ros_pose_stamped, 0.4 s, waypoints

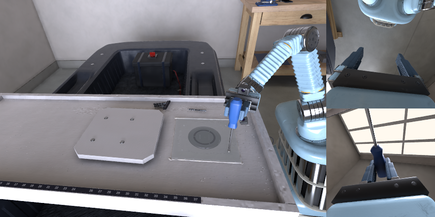R 451 -645 942, 91 -37 19, 38 92 0, 29. L 311 -31 961, 0 0 -100, 0 100 0, 94. Camera 925 -758 1298, -80 -14 -59, -13 99 -7
right_pose: {position: {x: 0.4513, y: -0.6446, z: 0.9417}, orientation: {x: 0.123, y: 0.623, z: -0.151, w: 0.758}}
right_gripper: {position: 0.0286}
left_pose: {position: {x: 0.3105, y: -0.0309, z: 0.9615}, orientation: {x: 0.000, y: -1.000, z: 0.000, w: 0.001}}
left_gripper: {position: 0.0940}

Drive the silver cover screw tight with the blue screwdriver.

right_pose: {position: {x: 0.4510, y: -0.6451, z: 0.9344}, orientation: {x: 0.232, y: 0.601, z: -0.276, w: 0.713}}
right_gripper: {position: 0.0000}
left_pose: {position: {x: 0.3110, y: -0.0315, z: 0.9615}, orientation: {x: 0.000, y: -1.000, z: 0.000, w: 0.000}}
